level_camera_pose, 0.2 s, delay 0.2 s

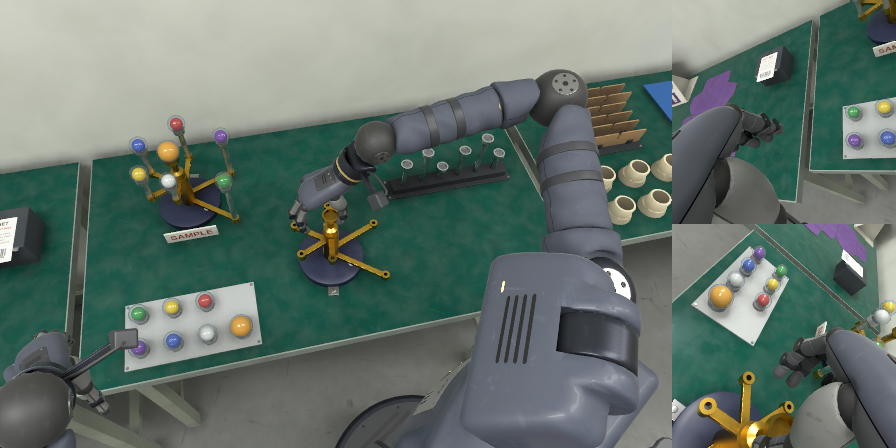R -27 822 520, 1 100 0, -98 1 -20, 54, tips 16 7 124, 24 76 125, 6 76 125, -10 40 66, -21 39 59. L -353 695 186, 0 100 0, 67 0 -74, 96, tips 15 12 123, 21 -106 124, 4 -106 125, -13 -107 122, -28 -104 102. Base. Camera 1008, 1 85 53, 100 -1 0
R493705380501600500402501480054t500500500i500500500m500500500r500500500l500500500 L412674296500600500567500426096t500500500i500500500m500500500r500500500l500500500 B500500500

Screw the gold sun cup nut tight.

R487706383500600500402500480036t498519499l500500499 L411674296500600500567500426096 B500500501
